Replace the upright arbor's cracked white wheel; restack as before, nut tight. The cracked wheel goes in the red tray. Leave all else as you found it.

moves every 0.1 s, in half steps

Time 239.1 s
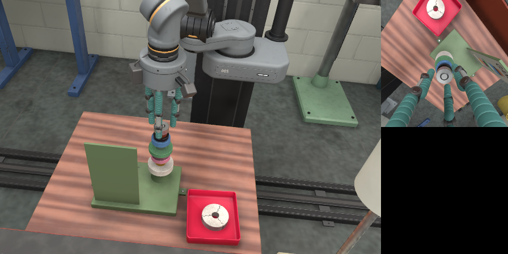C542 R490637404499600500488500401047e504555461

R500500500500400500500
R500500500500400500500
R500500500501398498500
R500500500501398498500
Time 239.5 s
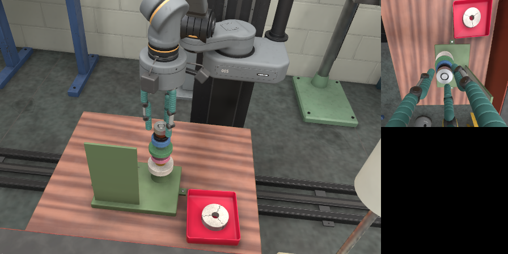C542 R491637404499600500560500420047e504555461

R500500500500402500479e495508504
R500500500500410500500
R499500502498428499500
R501500498498486499500
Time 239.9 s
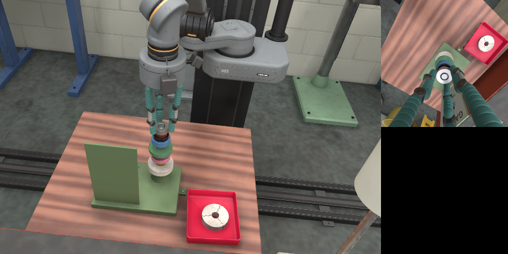C542 R491637404500600499597500475037e503556461

R500500500500548500500
R500500500500584500500
R500500500500596500500
R500500500501598498500
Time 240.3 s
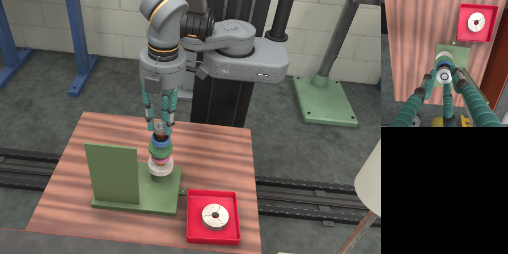C542 R491637404500600499564500423036e504556461

R500500500500598500500
R500500500500600500500
R500500500500600500500
R500500500500600500500e497504498
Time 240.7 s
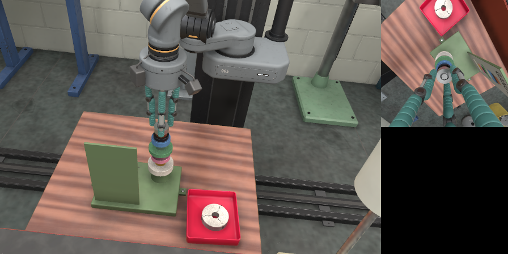C542 R491637404499600500495500400036e504555461

R500500500500602500500
R500500500500602500500
R500500500500602500500
R500500500500606500500
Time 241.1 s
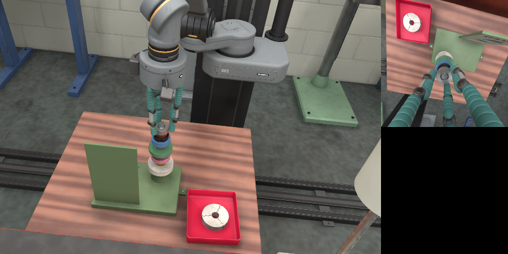C542 R491637404500600500429500429037e504555461

R500500500500606500500
R500498500500598500500
R500500500500588500500
R500500500500566500500
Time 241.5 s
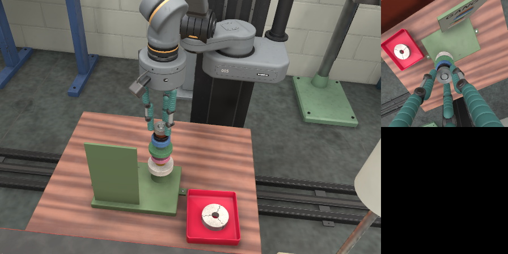C542 R491637404500600500402500481036e504555461

R500500500500544500500
R500500500500524500500
hold
hold
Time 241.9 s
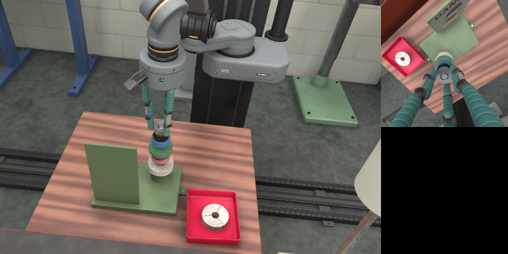C542 R491637404500600500400500498036e504554461

R500500500500508500512
hold
hold
hold
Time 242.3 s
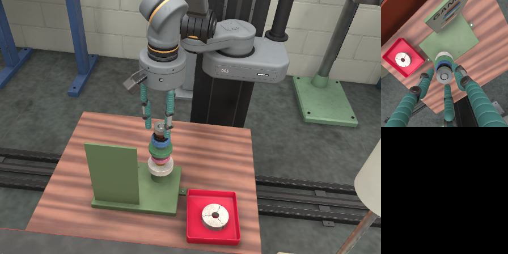C542 R491637404500600500400500501049e504554461

R500496500500502500525
R500478500
R499456502
R501436516e503492517
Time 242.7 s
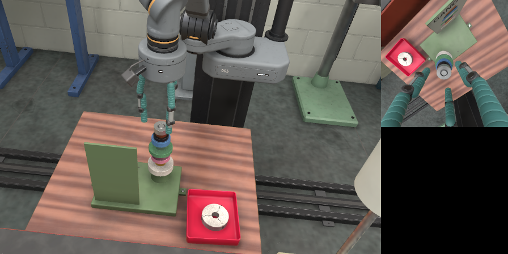C542 R491631404500600500400500501072e505553461

R504426532500500500533
R504434557
R506446571
R505462565503500500500
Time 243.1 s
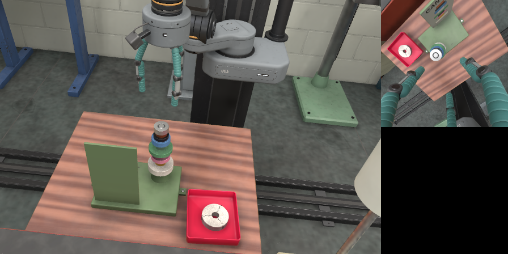C542 R492617417500600499400500502097e506549473

R504476547
R503490524
hold
R499500502
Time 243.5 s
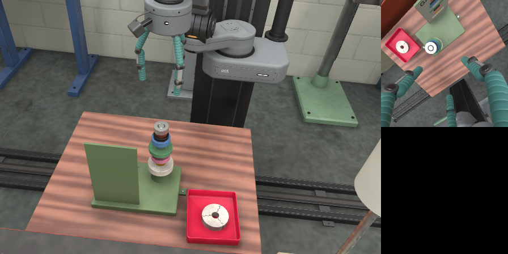C542 R492615421500600500400500502100e507547478

hold
hold
hold
hold
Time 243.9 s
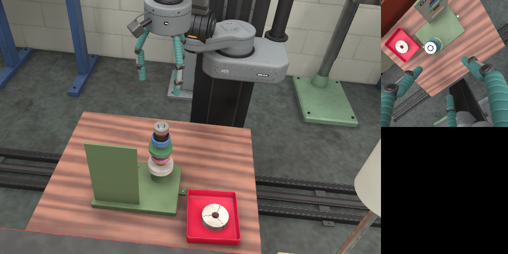C542 R492615421500600500400500502100e507547478

hold
hold
hold
hold
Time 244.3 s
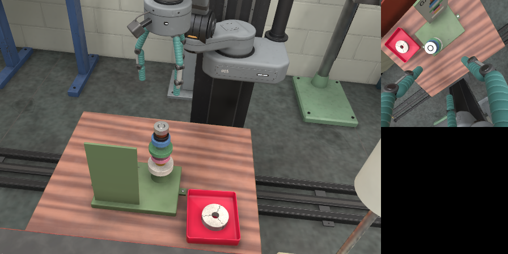C542 R492615421500600500400500502100e507547478

done
